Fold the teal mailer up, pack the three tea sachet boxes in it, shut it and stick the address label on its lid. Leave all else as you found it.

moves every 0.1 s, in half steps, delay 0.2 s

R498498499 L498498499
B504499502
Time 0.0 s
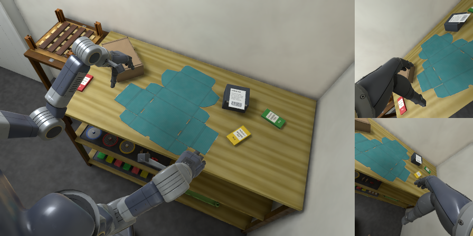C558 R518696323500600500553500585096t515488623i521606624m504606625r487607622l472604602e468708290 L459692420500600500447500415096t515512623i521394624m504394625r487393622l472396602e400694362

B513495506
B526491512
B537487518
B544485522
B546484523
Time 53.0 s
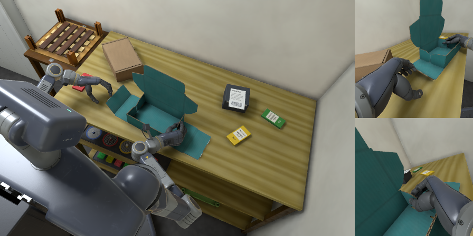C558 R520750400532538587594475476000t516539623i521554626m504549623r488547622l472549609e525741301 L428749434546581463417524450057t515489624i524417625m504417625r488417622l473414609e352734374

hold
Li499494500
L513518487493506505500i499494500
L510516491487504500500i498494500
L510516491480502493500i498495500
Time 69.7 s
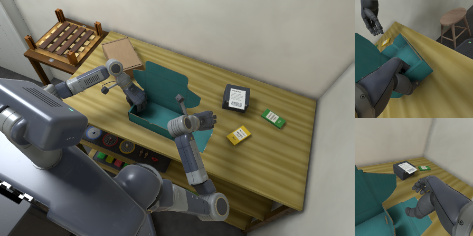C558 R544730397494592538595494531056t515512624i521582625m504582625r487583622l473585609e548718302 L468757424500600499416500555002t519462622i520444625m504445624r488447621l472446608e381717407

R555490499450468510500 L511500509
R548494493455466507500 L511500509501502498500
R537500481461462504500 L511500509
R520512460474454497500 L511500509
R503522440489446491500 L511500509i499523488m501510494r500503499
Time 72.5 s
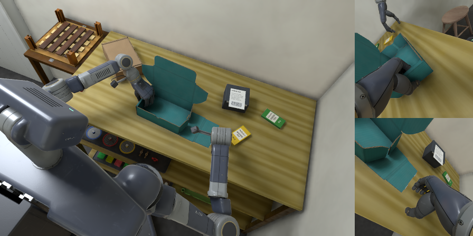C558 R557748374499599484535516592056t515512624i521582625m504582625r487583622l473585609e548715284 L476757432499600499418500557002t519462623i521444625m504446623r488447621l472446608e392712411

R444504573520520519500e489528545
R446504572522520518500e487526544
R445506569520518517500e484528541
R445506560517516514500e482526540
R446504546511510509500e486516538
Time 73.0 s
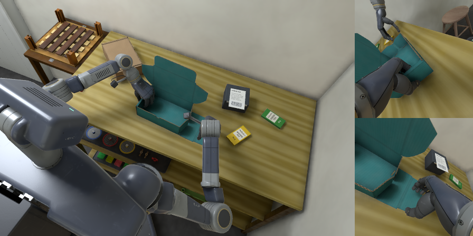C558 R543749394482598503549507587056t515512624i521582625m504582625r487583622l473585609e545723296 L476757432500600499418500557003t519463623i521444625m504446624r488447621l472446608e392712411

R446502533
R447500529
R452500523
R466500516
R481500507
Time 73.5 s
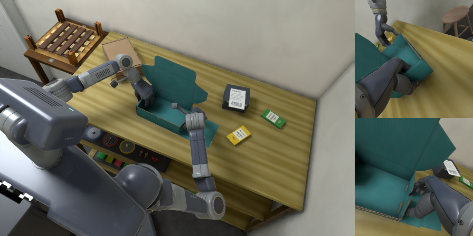C558 R528750406477597510554504584056t515512624i521582625m504582625r487583622l473585609e542726306 L476757432500600499418500557003t519463623i521444625m504446624r488447621l472446608e392712411

R490500502502500501500t501499500
R500500497
R513498490
R528496482498500499500t501499500e510492482 Lt500465481i498522489m500511494r500503499
R550494468497498497500e513488469
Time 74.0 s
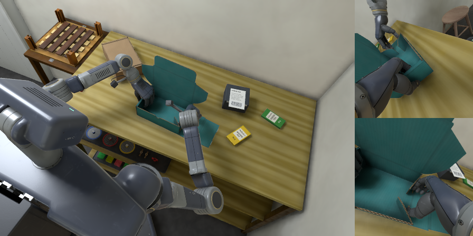C558 R525751407476596511554504584056t515512624i521582625m504582625r487583622l473585609e542726306 L476757432500600499418500557003t519463623i521444625m504446624r488447621l472446608e392712411

R566496456495494493500e513486456
R569496443491488490500e517480454 Lt499465481i497521490m502510494r500504498
R564498436484482484500
R563498433481478482500
R563498433480478481500
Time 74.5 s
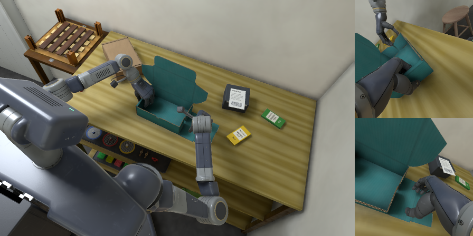C558 R541750396481598504548506587056t515511624i521582625m504582625r487583622l473585609e546722295 L476757432500600499418500557002t519463623i522445625m504446624r487448621l472446608e391712411

R562498432480478481500e518464463
R557500435480478483500e515466463
R546500447485482487500e510474472
R531498466491488490500
R514498483
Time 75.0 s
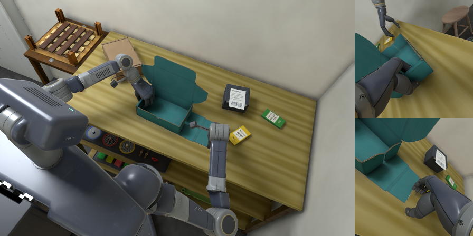C558 R558750377499599484531516594056t515511624i521582625m504582625r487583622l473585609e549714284 L476757432500600499418500557003t519463623i522445625m506446624r487448621l472446608e392712410

hold
hold
R499510507498498496500 Lt499468484i498520491
R501522514496494492500 Lt499485494i499509496m499504497r500501499
R500532516498494490500 Lt500501500i500499500m500499500r500499500
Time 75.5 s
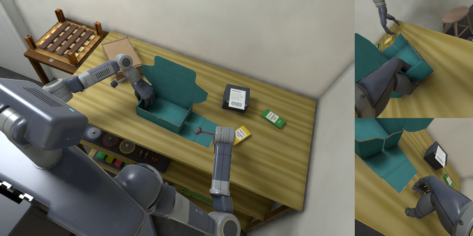C558 R562750374504598481528517594056t515511624i521582625m504582625r487583622l473585609e550713284 L476757432500600499418500557003t519463623i522445625m506446623r487448621l472446608e392712411

R496536515497494487500 Lt500501500i500498500m500498500r500498500l500498500
R491528511498496490500 Lt500502500i500497500m501497500r500497500l500496500
R485514508499498494500 Lt500503500i500496500m501496500r500496500l500495500
R479510506 L501502496503496503500t498509500i500490500m500490501r500487500l499488501
R476510506i502503501 L505502494506492508500t497518501i500481500m499483502r500478501l499482501
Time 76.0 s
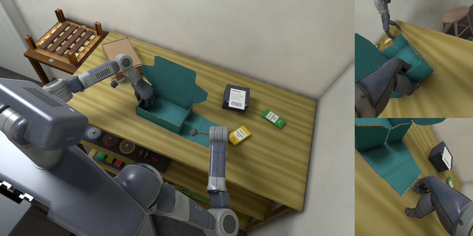C558 R562758378513597479525517595055t515511624i520580625m504582625r487583622l473585609e549715287 L476757432500600499418500557008t520466623i521441625m506443623r487445621l472443608e391712410

R481508505497500500500i502504501 L510504491507488514500t496517501i500482500m499483501l499484501
R485508503496500502500i503506501 L515504489508484515500m499487501r500487500l500487500
R489504501498500509500 L513504490508486512500m499493500l501491500
R492500501502500517500i503508501 L506504492507490511500t499502500
R493494499505502525500i504508501e501498496 L504506495
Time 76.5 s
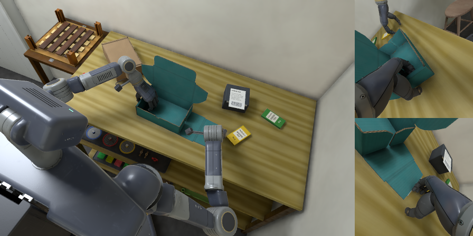C558 R559758380514597479526517595054t515511624i519578625m504582625r487583622l473585609e549716288 L478758430490599505413489548046t516484624i521423625m505423625r487422621l471422609e393711411

R494486501509504533500 Li499495501m499496501r501499500e503494503
R495482503512504536500i505506500 L498506499i499493501m499495501
R492484504515504536500 Li499492501
R489486501516502534500i505504499 Li500492501m500495501
R489488501519500534500 Li500492501
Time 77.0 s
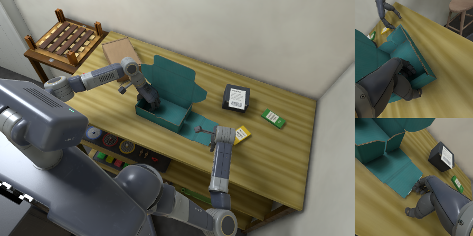C558 R559755380489598486526516595057t515511624i520584626m504582625r487583622l473585609e547718286 L479758430487599507412485544049t515487624i521424625m504422625r488420621l472418609e394710412

R487492503522498534500i505503500 Lt500498501i500491502
R486494504523494532500i505503500 Lt500497501m500496502
R482494506521490531500 Li501491501
R478496508523486529500i505503501 Lt500495500i501490500m500498501
R475498511522478524500 Li501490500
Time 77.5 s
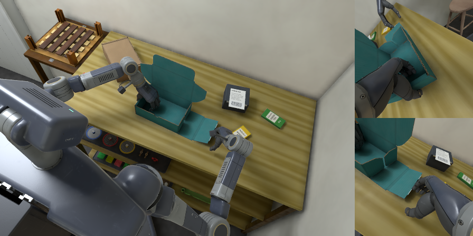C558 R558753380462592504524505597056t515511624i520582625m504582625r487583622l473585609e542724284 L479757430487599506412486544052t515488625i520423626m504419626r488420621l472418609e393710412

R471502513520472517500e497508519 Lt500495500i501490500
R467506514521468509500i506505501e501506521 Lt500495500
R469510513520466504500i506507501 Lm500499500
R469512513516470503500i505509501 Lt500494500i500492500
R470516511509476502500
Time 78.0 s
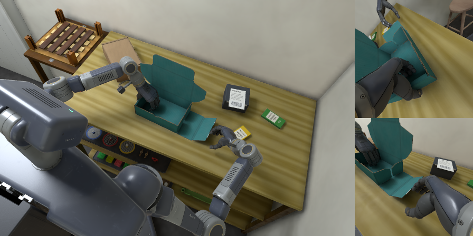C558 R557750382448584516508486599055t515511624i522579625m504582625r487583622l473585609e541726287 L479757430488599506411486544052t515487624i521420626m504420626r488420621l472418609e393710412

R472520508502482501500i503508501 Lt500494500
Ri502507501
hold
Ri499505501 Lt501494500i500493500m500501500
Ri497503501
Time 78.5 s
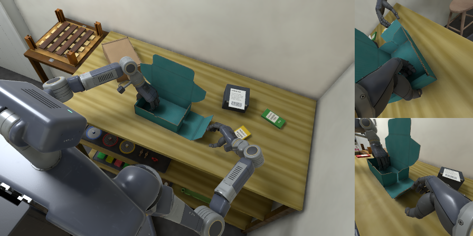C558 R555749383444581519497476597057t515511624i527584625m504582625r487583622l473585609e541727289 L478757430488599506411486544052t514487624i521420626m504419626r488420621l472418609e393710412

Ri495501501 Lt501494500
Ri494500501
Ri494499501 Lm500501500
Ri494499501 Li500494500
Ri495500501 Lt502494500
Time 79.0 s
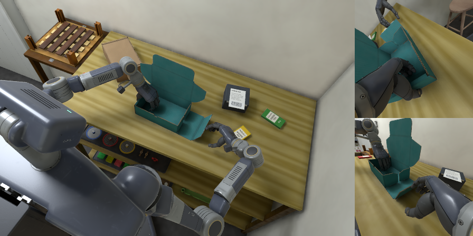C558 R555748383444580519497475597058t515511624i526585625m504582625r487583622l473585609e541727289 L478757430487599506411486544051t514486624i521420625m504420626r488420621l472418609e393710412

Ri495501501 Lm500501500
Ri496503501 Lt502493500
hold
Ri498507501 Li500495500
Ri499509501
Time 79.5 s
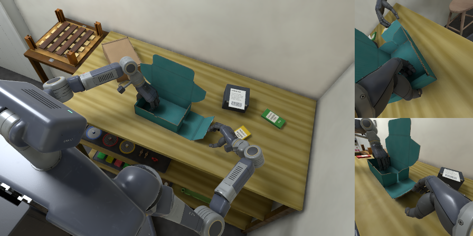C558 R555749383444581519497476597054t515511624i518577625m504582625r487583622l473585609e541727289 L478757430487599506412486544051t515486624i521420625m504421625r488420621l472418609e393710412

Ri501511501
Ri502513500
R478522505493494499500i503514500
R478518505493494505500i503514500
R481516505494496511500i503514501
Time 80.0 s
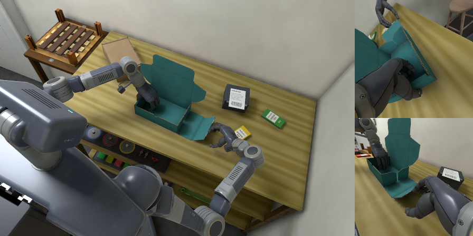C558 R556749383445581518497476597054t515511624i517577625m504582625r487583622l473585609e541727289 L478757430487599506412486544051t515486624i521420625m504421625r488420621l472418609e393710412

R483516504495500519500i503514501 Li500496501
R485516503495504525500i503513501
R485518503497504529500 Lt501493501
R485520506496506530500 Li500496500
R485520506496506530500i499509500
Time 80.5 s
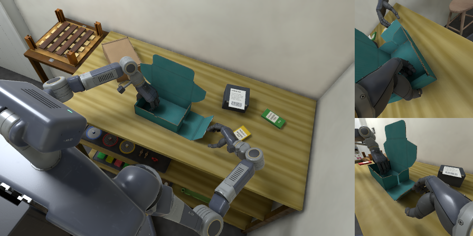C558 R554749383433571521504475597057t515511624i523584626m504582625r487583622l473585609e539729291 L478757430487599506411486544050t515486624i521420626m504421625r488420621l472418609e393710412

R490508502500508531500i499502500 Li500498500
R491502498501510530500i499499500e489510501 Li500499500
R491502498503510528500i499496500e487510500 Lt500496499i500501500
R493504499502506523500i499495499e489510501
R493502499500504516500i499494499 Lt500497499i500502500
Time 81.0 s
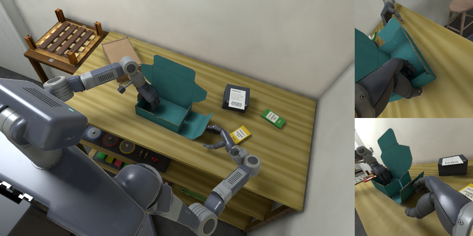C558 R551751384417549527519479596061t515511624i522591626m504582625r487583622l473585609e535733292 L479757430487599506411486544049t516483625i521417625m504421625r488420621l472418609e393710412

R496500499501502508500i500495499 Lt500497500
Ri500496500 Lt500497500i500502501
Ri501496500 Lt500498500i500503501
Ri501497501
Li500503500
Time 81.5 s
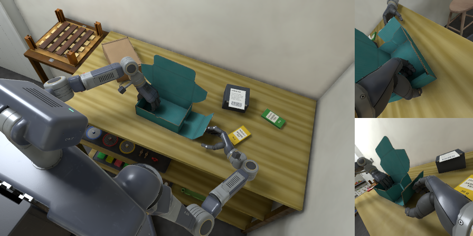C558 R550751384413540530524480595057t515511624i520584625m504582625r487583622l473585609e534734292 L479757429487599506411486544050t515485625i521419626m504421625r488420621l472418609e394710412

hold
R497500500i500499500 Li500503500
hold
Li500504500
R496502502 Lt500497499i500504499
Ri500501500
hold
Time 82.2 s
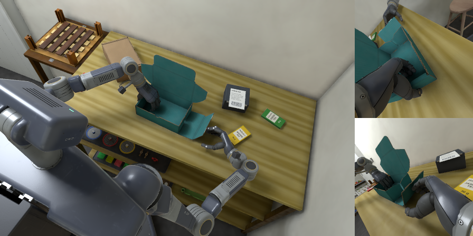C558 R550752384413540530523480595056t515511624i521581625m504582625r487583622l473585609e534734292 L479757429488599506411486544050t515485624i521420626m504421625r488420621l472418609e394710412

Lt500498500i500503500m500499500
Ri501502500 Li500502500
R497498500501498498500 Li500501500
R496498502507496495500i501503500
R493496505515492489500
R490496509521488484500 Lt500497501i500500501
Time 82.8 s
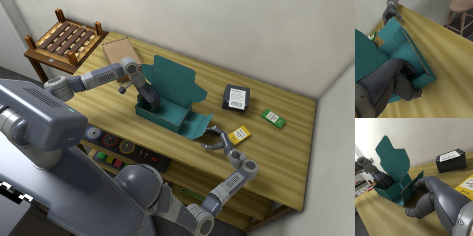C558 R550752385413540530522479595056t515511624i521581625m504582625r487583622l473585609e534734292 L479758429487599507412485544049t515486624i521422625m504421625r488420621l472418609e394710412

R488496511524486481500i500502500
R488494511527484481500 Lm500498501
R488494511528484479500 Li500499500m500499500
R488492511528484479500 Lm500501500
R490488512525484479500 Lm500501500
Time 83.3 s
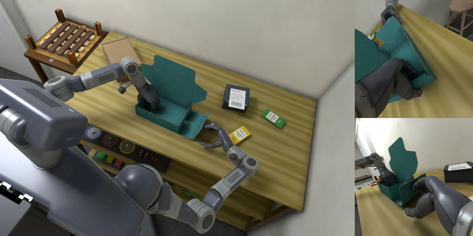C558 R548751387417548529506456590057t515511624i521583625m504582625r487583622l473585609e536733298 L479757429487599506412486544050t515486625i521422626m504420625r488420621l472418609e394710412

R491486511525486479500i500501500 Lt500497500
R491488511527486481500e515484523
R491488511528484479500
R490486512528484479500
R488486514527484481500 Li500499501
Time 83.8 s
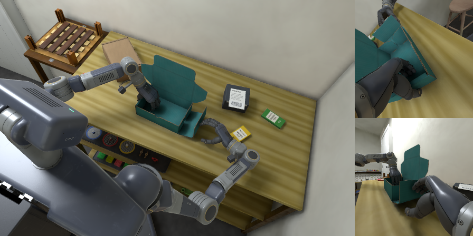C558 R546748390423556531483436575057t515511624i521583625m504582625r487583622l473585609e539729304 L479757429487599506412486544049t515485625i521421625m504421625r488420621l472418609e394710412

R487486515525484479500 Lm500499500
R486486514525486479500
R486486514527486481500 Li500498500
R482484516527484481500i501500501
R474484522525482482500
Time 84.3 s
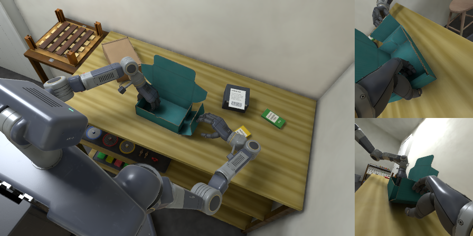C558 R544745395430562535460425553057t515511624i521583625m504582625r487583622l473585609e541726311 L479757429487599506412486544049t515485625i521422626m504420625r488420621l472418609e394710412

R457482529521482487500e504486529 Lt500498499
R443486534513484490500 Li500497500m500501500
R437496536503486490500
R439506533496492486500
R444508526489496478500i500499499
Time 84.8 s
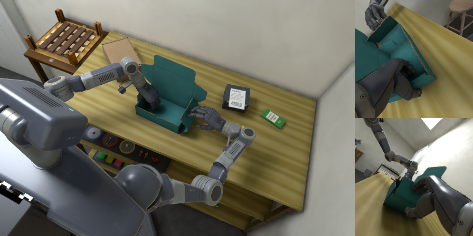C558 R534741402433564536443423531057t515511624i521583626m504582625r487583622l473585609e541724318 L479757429487599506412486544049t515485624i521422625m504420625r488420621l472418609e394710412

R456506518486500476500 Lt501499500i500496500
R471504513489502478500
R482502509492500485500m500499501
Lt500499501
R496500499500500497500
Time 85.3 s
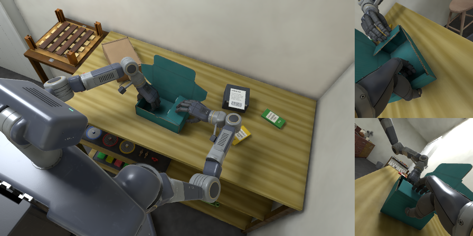C558 R523743408445579528430438536057t515511624i521582625m504583625r487583622l473585609e540724319 L479758429487599507412485544049t515486624i521422625m504421625r488420621l472418609e394710412

R498500499 Li500495501
hold
R497502500498500499500t500505500i500495500r500495500l500495500
R493506502495500491500
R492512504491500482500t499500500i500495500r500495500e512488502
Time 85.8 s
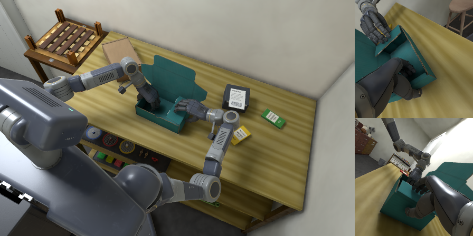C558 R522743408447580527428440536056t515511624i521582625m504582626r487582622l473585609e540724319 L479757429487599506412485544050t515486625i521421625m504421625r488420621l472418609e394710412

R493514502490500481500t500504500i499498500m500498500r500496500l500497500e513486500 Lt500498500
R493516502490500481500t500508499i499498500e509488502
R494516501491500482500t501509499i500498500m500497499l500497500
R497516500493500481500i500497500r500498500
R496518502490500481500i500497500l500498500
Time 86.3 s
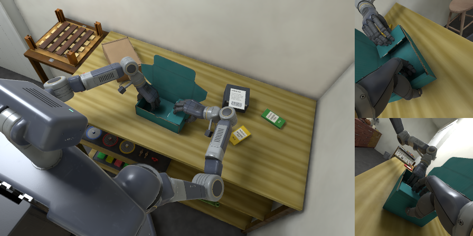C558 R521746408460589520420455541049t515515624i521578625m504580626r487576622l473578609e543721319 L479757429487599506412486544050t515486625i521421625m504421625r488420621l472418609e394710412

R494516501490500481500t500505500i500496500m500498500r500497500l500498500 Lt501498500i500495501
R494516501491500482500t500505500i500496500m500497500l500497500
R497516500491500482500r500498500
R497516500491498482500t500506500i500497500m500497500r500498500l500498500 Li500494500
R498514499493500484500t500506500i500497500r500498500l500498500
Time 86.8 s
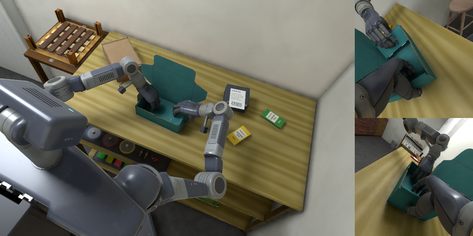C558 R522751408476596512414473544041t515519624i521574625m504577625r487573622l473574609e545719320 L479757429487599506412486544049t515485625i521421626m504421625r488420621l472418609e394710412

R500512497496500489500t500508499i500496499m500497500r500497500l500498500
R501510498t500509499i500495499m500497500r500497500l500497500 Lt500499500
R503508497t501510498i500494499m500497500r500497500
R503506497500500500500t501510498i500494499m500497499l500498500
R501504498498500499500t501510498i500494499m500497499r500498500l500498500
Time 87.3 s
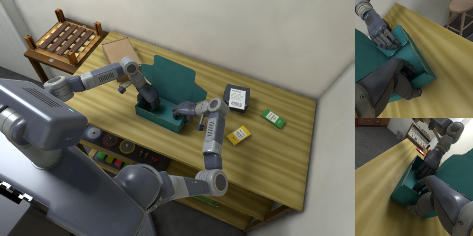C558 R522754408486599508412484544032t515524624i521570624m504573625r487569622l472571609e545718321 L479757429487599506412486544049t515485625i521421625m504421625r488420621l472418609e394710412

R501502498t501510498i500494499m500497500r500498500l500498500 Li501494500
R503502497t501511498i500493499m500497500r500497499l500498500 Lt500500499
R503502497500500500500t501512498i500492499m500497500r500496499l500498500
R503502497498500499500t501513497i499490498m500497499l500498500
R503502497t501514496i499489497m500496499l500498500 Lm500499500
